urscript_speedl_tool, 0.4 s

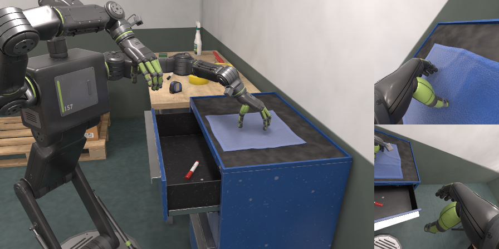R -128 320 985, 1 100 2, 84 0 -54, 81, tips 15 -1 124, 21 94 126, 4 96 125, -12 96 122, -28 97 106. L 258 564 1176, 4 100 1, -97 4 26, 80, tips 16 1 125, 21 -94 126, 4 -96 125, -12 -96 122, -28 -97 106. Camera 1560, 0 43 90, 100 0 0

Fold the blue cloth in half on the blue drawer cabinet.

speedl(in_tool([0.123, 0.119, 0.147, -0.01, 0.16, -0.38]), a=5) # right
rq_move(132) # right
set_thumb([0.000, 0.040, 0.000]) # right
set_index([0.000, -0.034, 0.000]) # right
set_middle([0.000, -0.041, 0.000]) # right
set_ring([0.000, -0.042, 0.000]) # right
set_little([0.002, -0.036, 0.004]) # right
speedl(in_tool([0.006, -0.091, -0.029, 0.16, -0.28, 0.36]), a=5) # left
rq_move(130) # left
set_thumb([-0.001, -0.036, 0.000]) # left
set_index([0.000, 0.034, 0.000]) # left
set_middle([0.000, 0.042, 0.000]) # left
set_ring([0.000, 0.042, 0.000]) # left
set_little([0.002, 0.034, 0.004]) # left
